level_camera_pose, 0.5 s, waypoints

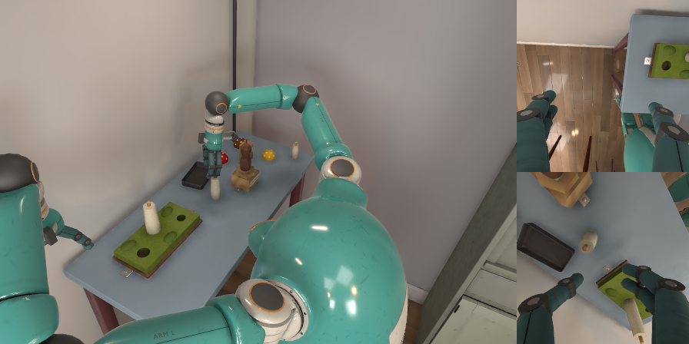R -132 702 935, -13 99 -5, 39 0 -92, 54, tips 0 -37 145, 12 35 146, -12 35 146. L -372 586 430, -1 100 1, 48 0 88, 126, tips 0 75 145, 12 -74 147, -12 -74 147. Base. Camera 865, 3 61 80, 100 -5 0
R467675484487599495539500408054t500500500i500500500m500500500 L407646358499600501548500588126t500500500i500500500m500500500 B500500500

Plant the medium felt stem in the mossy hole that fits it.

R470683493500600500539500408055
